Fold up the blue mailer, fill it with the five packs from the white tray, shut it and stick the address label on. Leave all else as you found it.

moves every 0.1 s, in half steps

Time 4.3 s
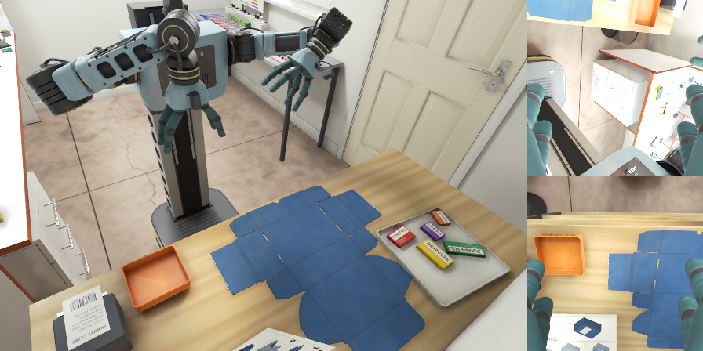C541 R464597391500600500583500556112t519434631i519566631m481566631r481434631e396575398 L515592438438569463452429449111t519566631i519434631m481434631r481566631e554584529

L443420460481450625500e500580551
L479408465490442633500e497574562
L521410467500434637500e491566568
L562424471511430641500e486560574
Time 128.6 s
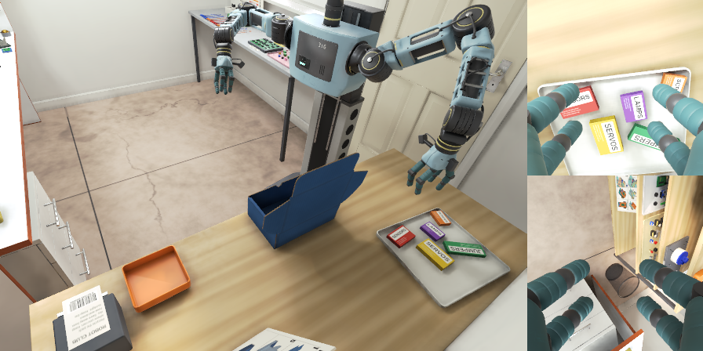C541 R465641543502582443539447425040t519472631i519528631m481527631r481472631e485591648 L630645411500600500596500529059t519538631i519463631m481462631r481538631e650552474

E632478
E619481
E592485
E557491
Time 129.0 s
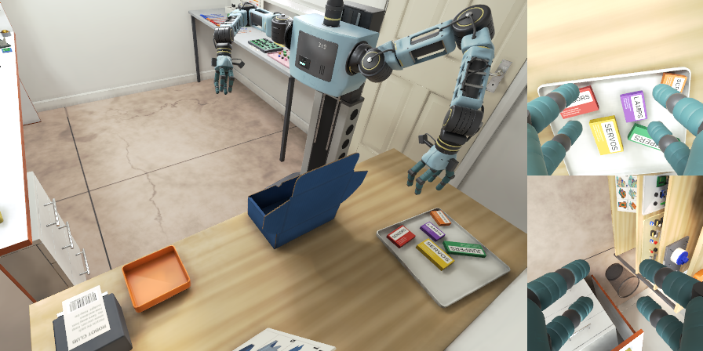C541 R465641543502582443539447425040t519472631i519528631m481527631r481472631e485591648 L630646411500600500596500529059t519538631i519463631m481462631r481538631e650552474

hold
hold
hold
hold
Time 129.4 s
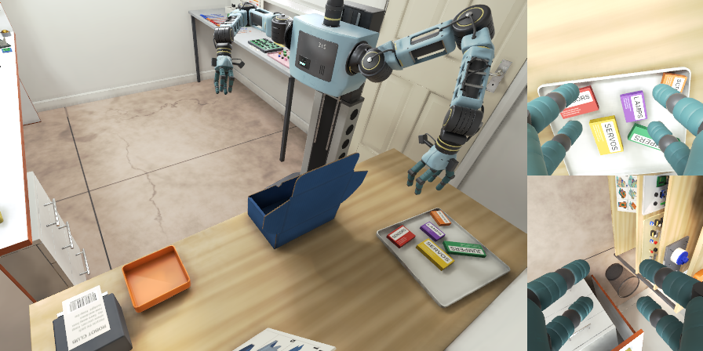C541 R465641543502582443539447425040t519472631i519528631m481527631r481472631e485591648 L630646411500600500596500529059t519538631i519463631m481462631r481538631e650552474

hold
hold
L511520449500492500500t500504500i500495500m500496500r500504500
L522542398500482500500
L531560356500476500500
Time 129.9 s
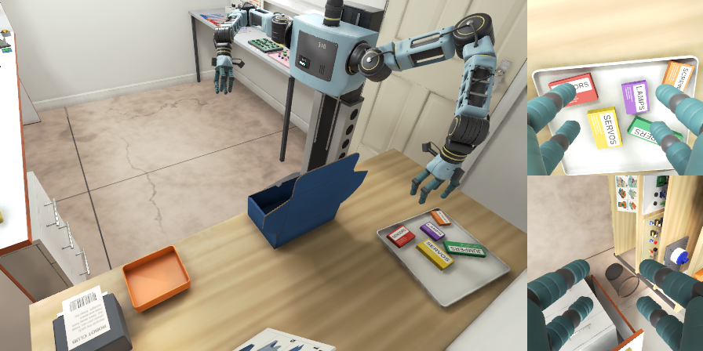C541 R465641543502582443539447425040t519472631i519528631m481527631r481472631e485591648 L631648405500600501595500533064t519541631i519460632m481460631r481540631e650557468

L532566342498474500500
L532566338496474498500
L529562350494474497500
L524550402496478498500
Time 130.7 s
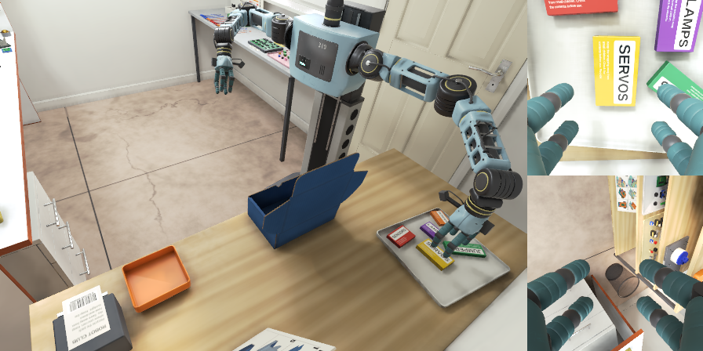C541 R465641543502582443539447425040t519472631i519528631m481527631r481472631e485591648 L638662372500600500586500551068t519542631i519458631m481459631r481542631e642590446

L500500500
hold
hold
L500528502
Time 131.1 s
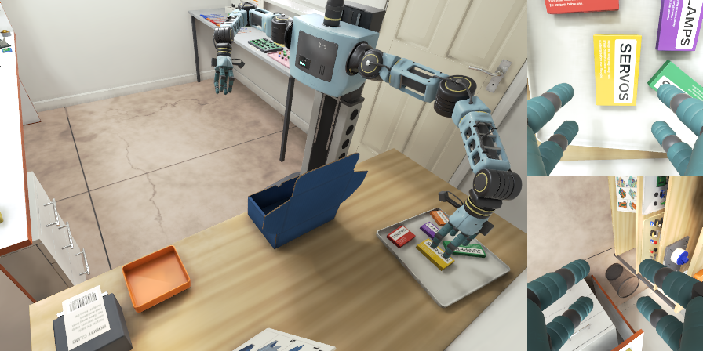C541 R465641543502582443539447425040t519472631i519528631m481527631r481472631e485591648 L638663371500600500586500551068t519542631i519458631m481459631r481542631e642590446

L502558502
L502572502
L502568500
L500556500
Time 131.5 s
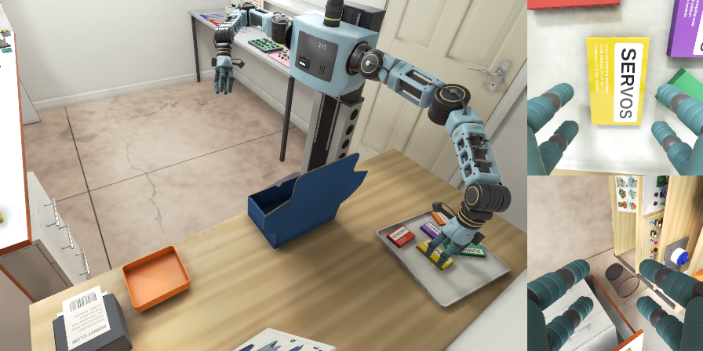C541 R465641543502582443539447425040t519472631i519528631m481527631r481472631e485591648 L638674371500600500586500551068t519542631i519458631m481459631r481542631e640596445

L500544502
L500526502
L502512502500500500500
hold
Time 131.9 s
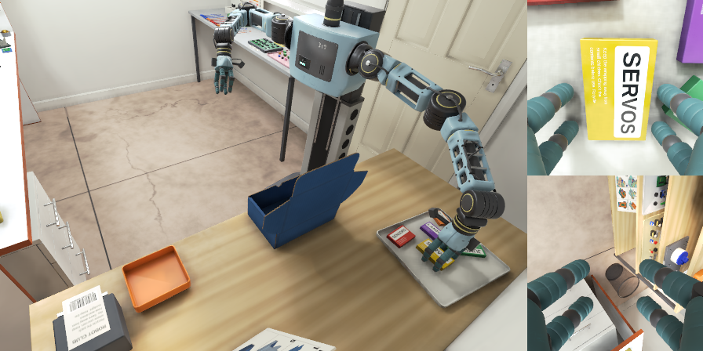C541 R465641543502582443539447425040t519472631i519528631m481527631r481472631e485591648 L638679371500600500586500551068t519542631i519458631m481459631r481542631e638601444

hold
hold
Lt500494500i500505500m500506500r500494500
Lt500488500i500511500m500512500r500488500
Lt500488500r500488500
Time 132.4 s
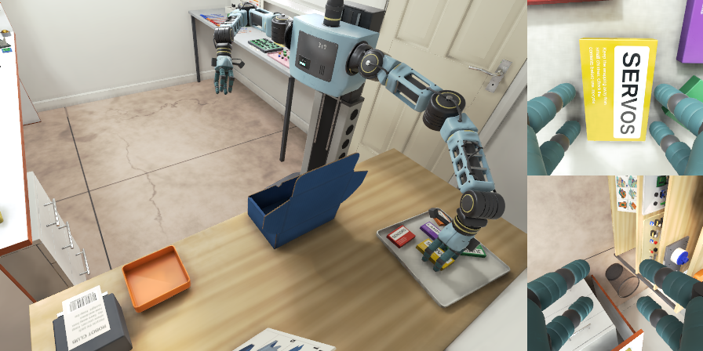C541 R465641543502582443539447425040t519472631i519528631m481527631r481472631e485591648 L638679371500600500586500551060t519537631i519461632m481463631r481538631e638601444

Lt500499500i500503500m500502500r500498500
Lt500492499i500513498m500513498r500487498
Lt500482495i500529491m500529491r500471491
Lt500471490i500542482m500543482r500457482
Li500541483
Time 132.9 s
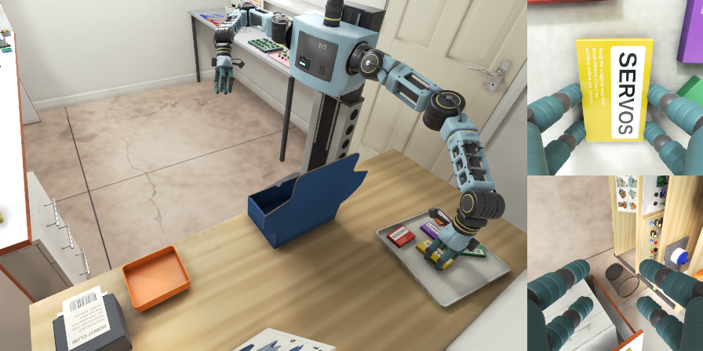C541 R465641543502582443539447425040t519472631i519528631m481527631r481472631e485591648 L638679371500600500586500551046t519531630i519468631m481468631r481531631e638601444

Lt500475492i500539485m500539484r500461484
Lt500477493i500537486m500538485r500463486
Lt500478493i500536486m500536486r500465486
Lt500479494i500535487m500535487r500466487
Li500534488r500466488
Lr500467488
L500490502
L500454502
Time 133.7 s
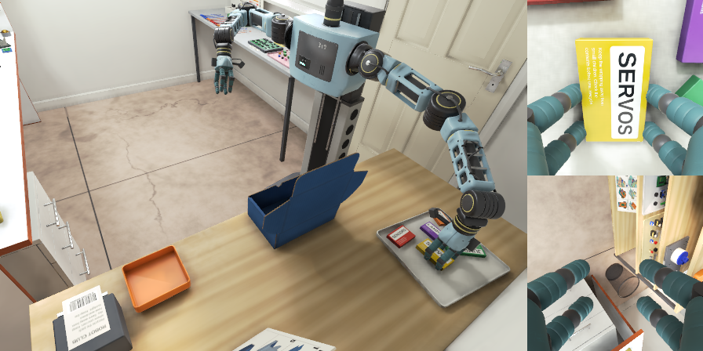C541 R465641543502582443539447425040t519472631i519528631m481527631r481472631e485591648 L638679371500600500586500551046t519530630i519468631m481468631r481531631e638601444

L500412502
L500382504
L500376504
L500408504
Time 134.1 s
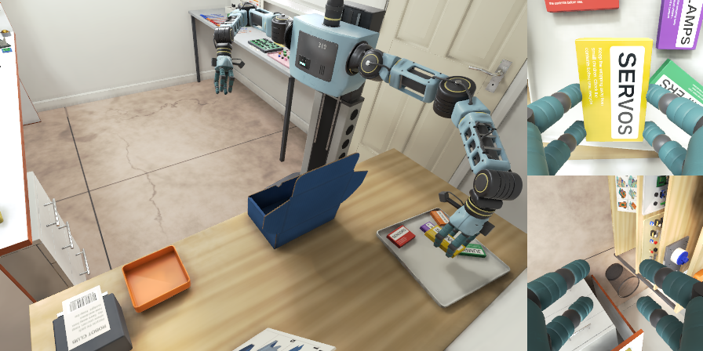C541 R465641543502582443539447425040t519472631i519528631m481527631r481472631e485591648 L638660371500600500586500551046t519530630i519468631m481468631r481531631e641591446

L500448504
Lt499480494i500533488m500534487
hold
hold
Lt500479494i500534488m500535487
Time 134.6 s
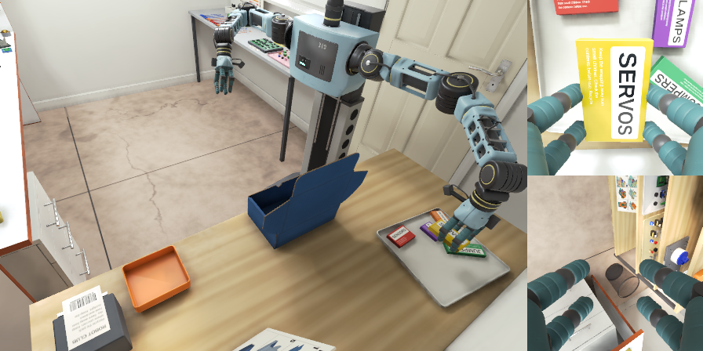C541 R465641543502582443539447425040t519472631i519528631m481527631r481472631e485591648 L638656371500600500586500551046t518531630i519468631m481468631r481531631e642588446

hold
hold
Le504508500
hold
hold
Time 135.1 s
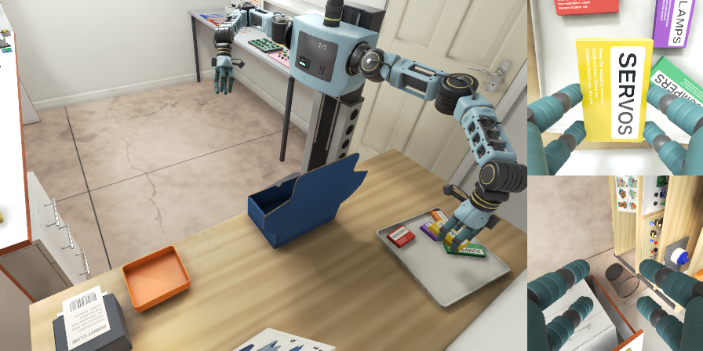C541 R465641543502582443539447425040t519472631i519528631m481527631r481472631e485591648 L638656371500600500586500551046t518531630i519468631m481468631r481531631e642589447

L502498502e504508500
Le504510500
L485494527e526490519
L462492575e555450554
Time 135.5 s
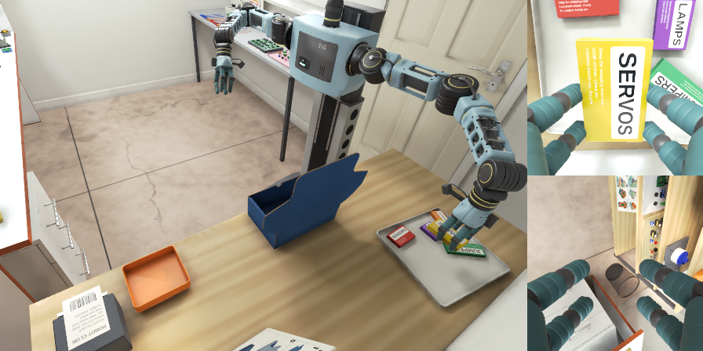C541 R465641542502582443539447425040t519472631i519528631m481527631r481472631e485592648 L637656373500600500586500550046t518531630i519468631m481468631r481531631e643589447

L442490621
L428492652
L421490661502498502500
L419490663
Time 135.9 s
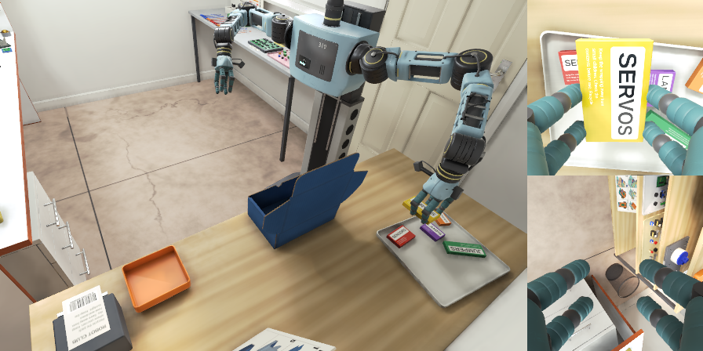C541 R465641543502582443539447425040t519472631i519528631m481527631r481472631e485591648 L627655392501600498586500551046t518531630i519468631m481468631r481531631e654577461

L419490661504498502500
L420488659504498502500
L416488650
L408490635
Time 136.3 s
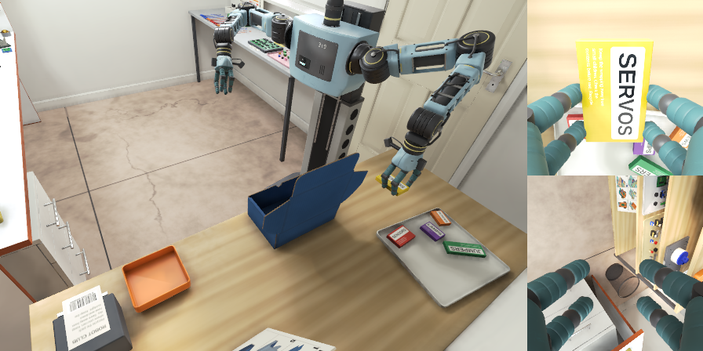C541 R465641543502582443539447425040t519472631i519528631m481527631r481472631e485591648 L613653418501600498585500552046t518531630i519468631m481468631r481531631e658567472

L395492608e497500494
L379494578504498500500
L363496544
L350498515
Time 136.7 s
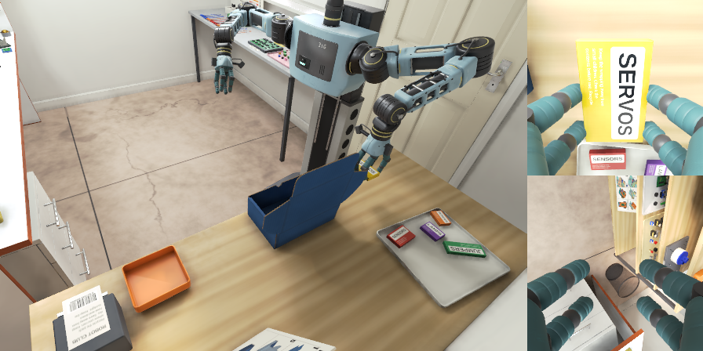C541 R465641543502582443539447425040t519472631i519528631m481527631r481472631e485591648 L591652433501600499585499553046t518531630i519468631m481468631r481531631e656570467

L342500488
L341500466
L345500444500498504500
L353502427
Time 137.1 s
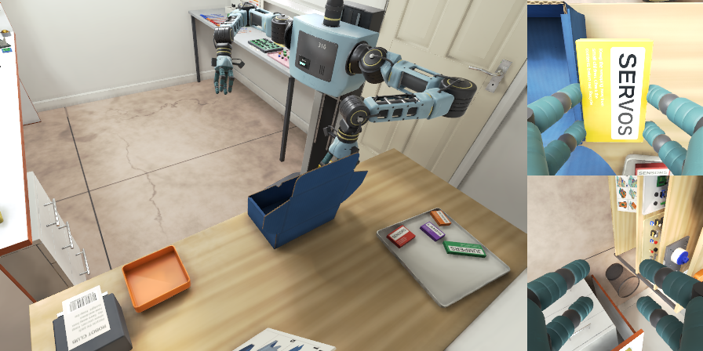C541 R465641543502582443539447425040t519472631i519528631m481527631r481472631e485591648 L564652427501600501585499553046t518531630i519468631m481468631r481531631e641591446

L360502411e354614437
L365502404e346586454
L368502398e339552465
L370504396e335530479
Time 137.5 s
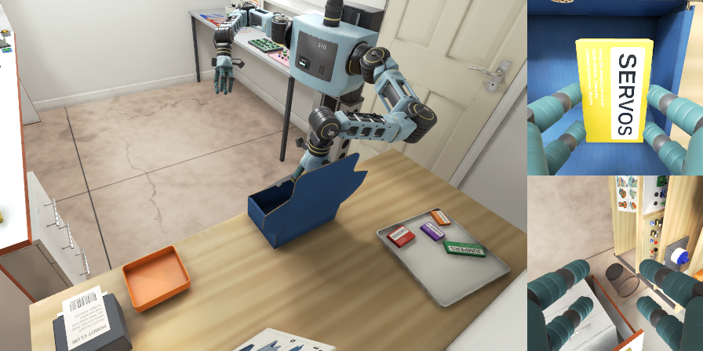C541 R465641543502582443539447425040t519472631i519528631m481527631r481472631e485591648 L541653410500600502584499554046t518531630i519468631m481468631r481531631e616608436

L389518408r500466488e356512491
L422546436
L458572462
L484588482
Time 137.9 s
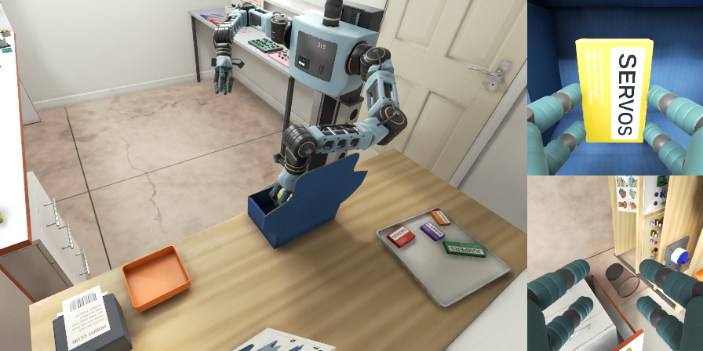C541 R465641543502582443539447425040t519472631i519528631m481527631r481472631e485591648 L528661400501600502585499553046t518531630i519468631m481468631r481531631e596610436

L497592492
L502590498
L504578498
L504562498
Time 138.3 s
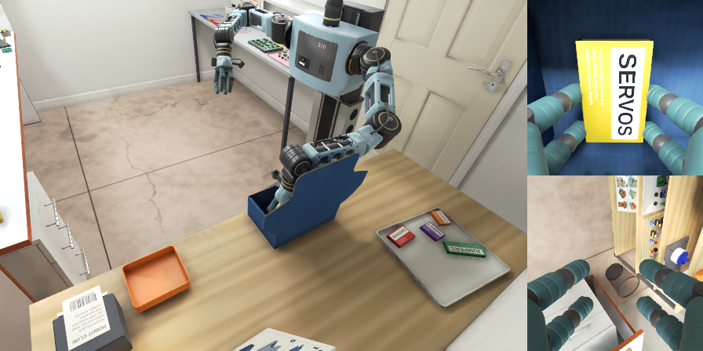C541 R465641543502582443539447425040t519472631i519528631m481527631r481472631e485591648 L528675399500600501585500553046t518531630i519468631m481468631r481531631e594616438

L504542500
L504522500
hold
hold
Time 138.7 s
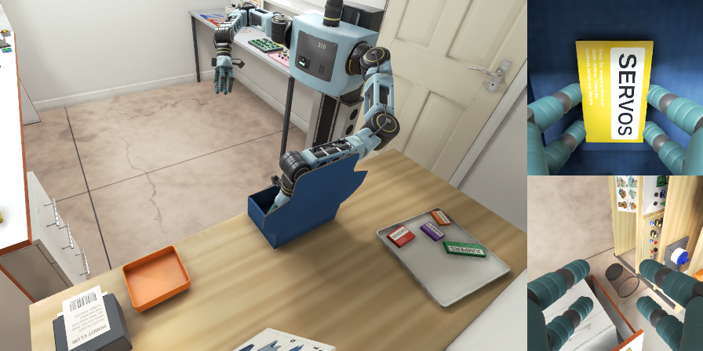C541 R465641543502582443539447425040t519472631i519528631m481527631r481472631e485591648 L528679399500600500585500553046t518531630i519468631m481468631r481531631e593617438

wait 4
L504498500
hold
L502498500500498500500
hold
hold
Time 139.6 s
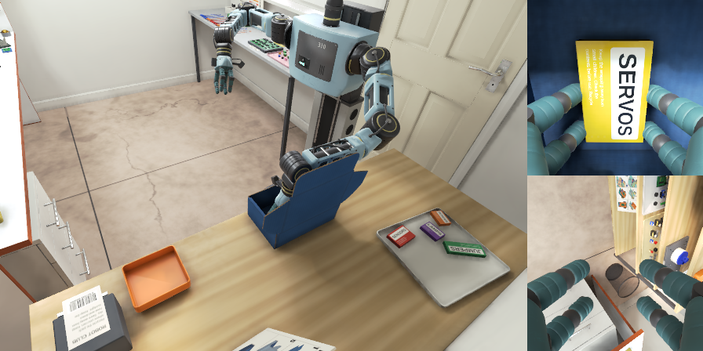C541 R465641543502582443539447425040t519472631i519528631m481527631r481472631e485591648 L528679399500600500584500554046t518531630i519468631m481468631r481531631e594617438

L502498500500500500500
Lt500484497i499527492m499527492r499474492
Lt500495499i500509498m500510498r500491498
Lt500501500i500499500m500499500r500501500
Lt500503500i500497500m500497500r500503500
Lt500504500i500495500m500495500r500504500
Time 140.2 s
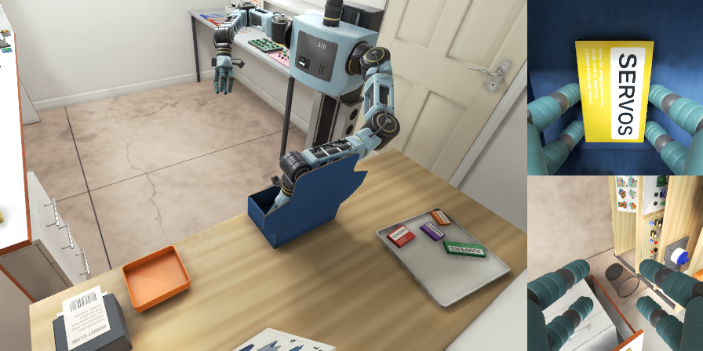C541 R465641543502582443539447425040t519472631i519528631m481527631r481472631e485591648 L528679399500600500584500554051t518533630i519466631m481466631r481533631e593617438

Lt500507500i500493500m500493500r500508500
Lt500507500
Lt500504501i500497500m500497500r500504500
hold
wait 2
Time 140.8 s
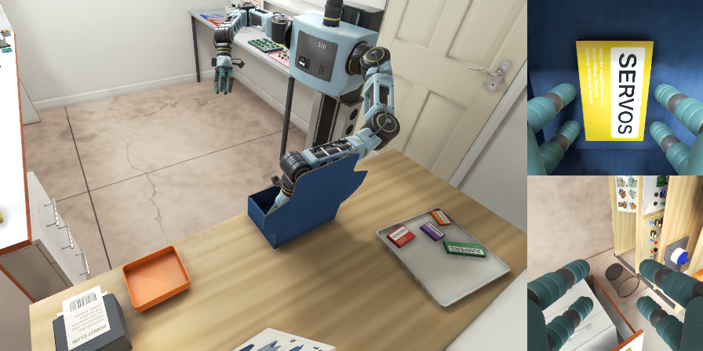C541 R465641543502582443539447425040t519472631i519528631m481527631r481472631e485591648 L528679399500600500584500554064t518540631i519460631m481460631r481540631e594617438

hold
L502492502
L502452502
L502406502
L509378507
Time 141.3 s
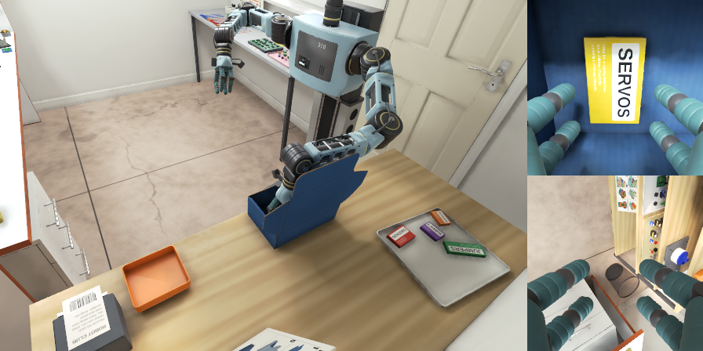C541 R465641543502582443539447425040t519472631i519528631m481527631r481472631e485591648 L528670399500600500584500554064t518540631i519460631m481460631r481540631e595615437

L520378518i500501500m500501500r500499500
L545398537t500495500i500508500m500508500r500492500
L569424557t500497500i500503500m500503500r500497500
L596454580t500493499i500511499m500511499r500489499
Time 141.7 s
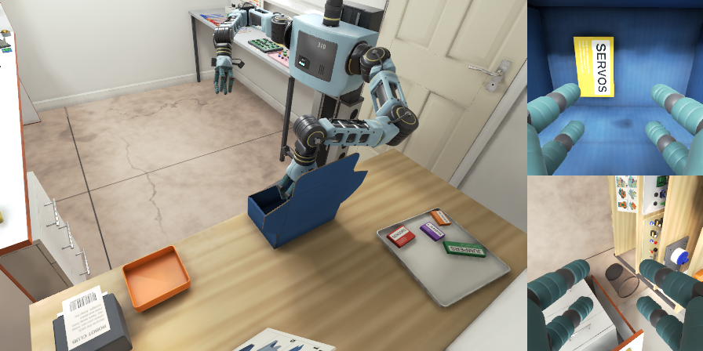C541 R465641543502582443539447425040t519472631i519528631m481527631r481472631e485591648 L534655404499600499584501554057t518537631i519464631m481464631r481536631e603610436

L619478599t500501500i500499500m500499500r500501500
L632492608t500501500m500498500
L640498611504502498500
L644498603
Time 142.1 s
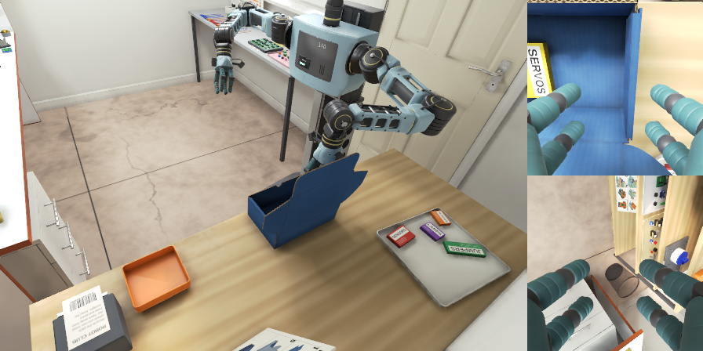C541 R465641543502582443539447425040t519472631i519528631m481527631r481472631e485591648 L557652422499600498584502553057t518537631i519464631m481464631r481536631e629603440

L650498590504502496500e635354580
L657500572504502496500r500501500e616342604
L665500553e596350626
L668500529
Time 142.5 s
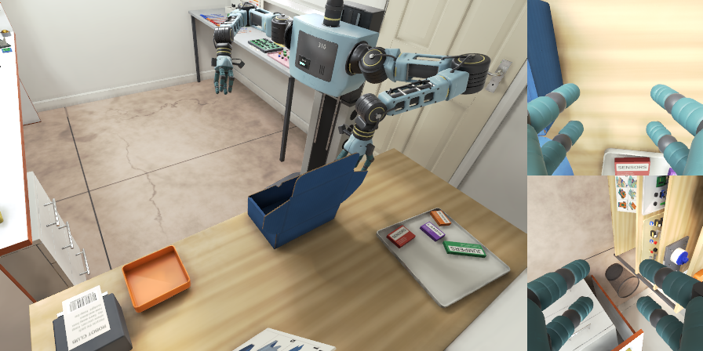C541 R465641543502582443539447425040t519472631i519528631m481527631r481472631e485591648 L583652433500600498585501552057t518537631i519463631m481463631r481537631e650577456

L666500505
L659502476504500500500
L652504449
L643508420502502498500
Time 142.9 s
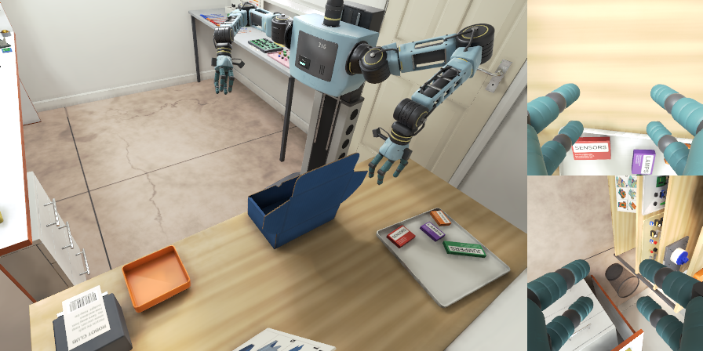C541 R465641543502582443539447425040t519472631i519528631m481527631r481472631e485591648 L609652428499600500585501552057t518537631i519463631m481463631r481537631e658564475

L635510397500502498500
L631512383
L625512378498502498500
L616514387
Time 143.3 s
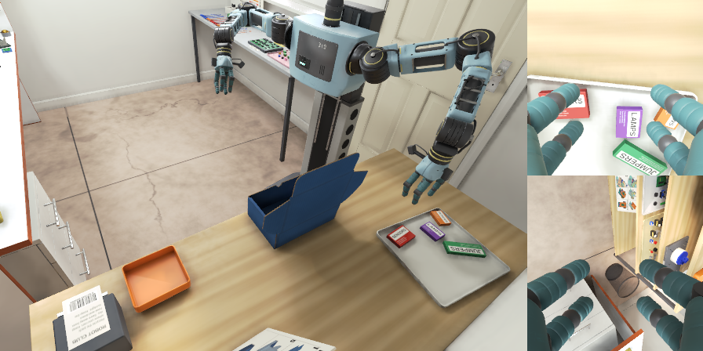C541 R465641543502582443539447425040t519472631i519528631m481527631r481472631e485591648 L630654409499600501586501551057t518537631i519463631m481463631r481537631e659567473

L603518400
L578522426
L551526449
L529530473
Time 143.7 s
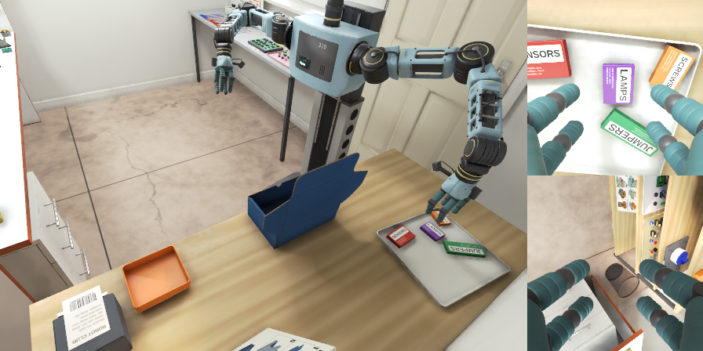C541 R465641543502582443539447425040t519472631i519528631m481527631r481472631e485591648 L643658397499600501586500551057t518537631i519463631m481463631r481537631e657573466

L513532487
L504522496
hold
hold
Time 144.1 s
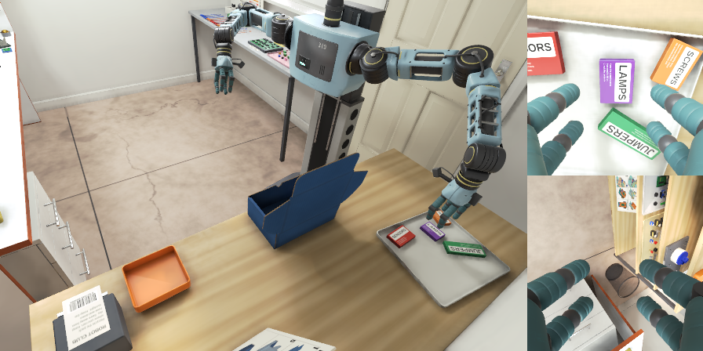C541 R465641543502582443539447425040t519472631i519528631m481527631r481472631e485591648 L644662395500600500586500551057t518537631i519463631m481463631r481537631e656575464

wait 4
L500500502
L498500502
hold
hold
hold
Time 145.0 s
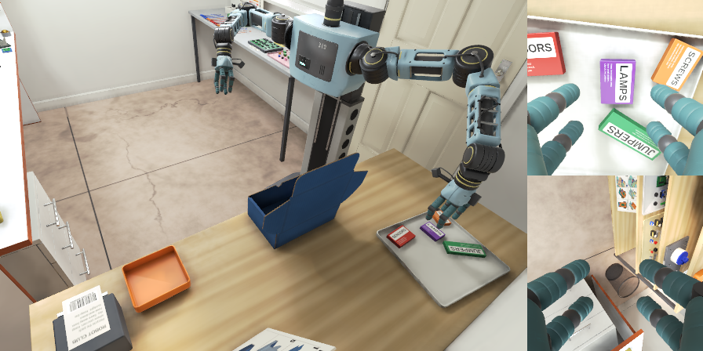C541 R465641543502582443539447425040t519472631i519528631m481527631r481472631e485591648 L644662395500600500586500551057t518537631i519463631m481463631r481537631e656575464

L502530500
L502558500
L502572500
L502568500
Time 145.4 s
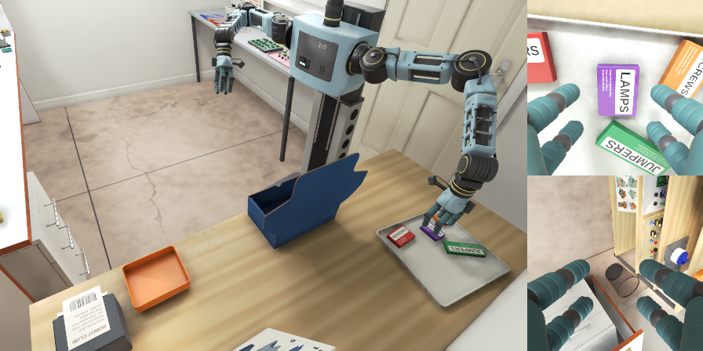C541 R465641543502582443539447425040t519472631i519528631m481527631r481472631e485591648 L644670395500600500586500551057t518537631i519463631m481463631r481537631e655578461

L502556502
L502544502
L500528502
hold
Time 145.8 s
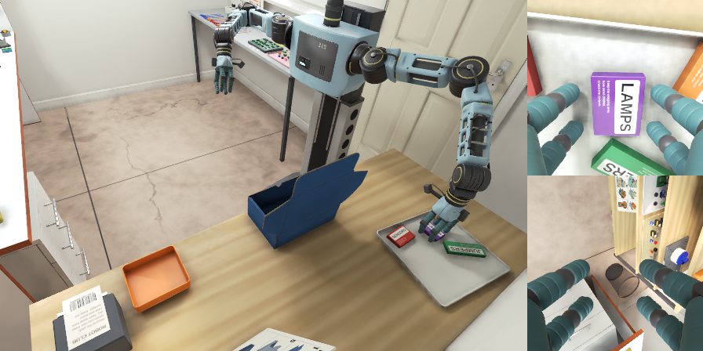C541 R465641543502582443539447425040t519472631i519528631m481527631r481472631e485591648 L644678395500600500586500551057t518537631i519463631m481463631r481537631e654581458

hold
hold
hold
Lt500488500i500512500m500512500r500488500
hold
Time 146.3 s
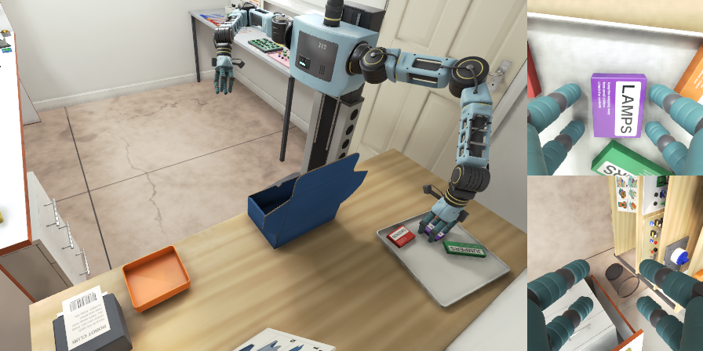C541 R465641543502582443539447425040t519472631i519528631m481527631r481472631e485591648 L644679395500600500586500551048t518532631i519467631m481467631r481533631e654581458

Lt500488500i500512500m500512500r500488500
Lt500494498i500510498m500510498r500490498
Lt500485495i500525492m500524492r500476492
Lt500475490i500539482m500538483r500463483
